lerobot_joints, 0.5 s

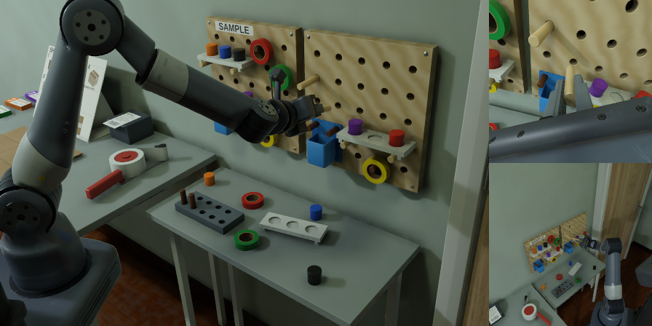R joints 68 36 89 108 41 23, 419 -514 345, 86 -44 -27, -27 -83 48, 15. Torso joints 501. Camera -618 -588 793, 85 20 -48, 19 -98 -8
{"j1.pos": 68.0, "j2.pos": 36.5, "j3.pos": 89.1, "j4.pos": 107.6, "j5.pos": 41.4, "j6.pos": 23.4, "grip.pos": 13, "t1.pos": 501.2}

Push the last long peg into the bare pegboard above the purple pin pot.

{"j1.pos": 71.3, "j2.pos": 43.2, "j3.pos": 82.8, "j4.pos": 124.7, "j5.pos": 51.9, "j6.pos": 11.0, "grip.pos": 0, "t1.pos": 501.2}
